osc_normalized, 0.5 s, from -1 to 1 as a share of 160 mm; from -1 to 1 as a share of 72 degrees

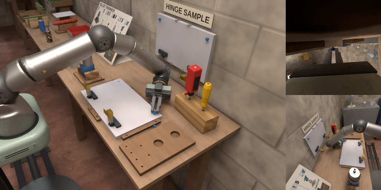R 537 -225 38, -68 -67 -29, 70 -71 0, 11. Camera 90 -778 624, 46 67 -58, 83 -56 1

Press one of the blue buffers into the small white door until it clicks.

[0.000, 0.002, -0.013, 0.000, 0.000, 0.000, 1.00]
